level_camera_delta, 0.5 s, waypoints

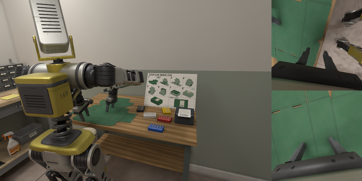R -244 502 1124, -29 95 11, 35 0 93, 79. L -381 474 927, 8 97 24, -34 26 -91, 45. Base. Camera 519, -1 30 95, 100 5 0

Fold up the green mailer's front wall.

R498506492499500499501 L554499469511500495500 B500500500
